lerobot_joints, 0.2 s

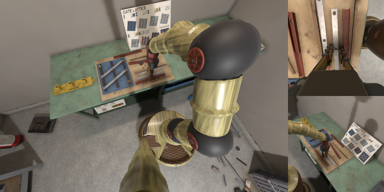R joints -13 -5 39 100 -1 46 88, 487 106 32, 1 -1 -100, -96 -28 -1, 18. Torso joints 29. Base. Camera 30 189 714, 36 -2 -93, -6 -100 0
{"j1.pos": -13.3, "j2.pos": -5.3, "j3.pos": 38.7, "j4.pos": 100.3, "j5.pos": -0.8, "j6.pos": 45.7, "j7.pos": 87.8, "grip.pos": 13, "t1.pos": 29.2, "forward.pos": 0.0, "left.pos": 0.0, "turn_left.pos": 0.0}

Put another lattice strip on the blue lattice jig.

{"j1.pos": -13.3, "j2.pos": -5.6, "j3.pos": 38.4, "j4.pos": 100.3, "j5.pos": -0.8, "j6.pos": 46.2, "j7.pos": 87.8, "grip.pos": 8, "t1.pos": 29.1, "forward.pos": 0.0, "left.pos": 0.0, "turn_left.pos": 0.0}
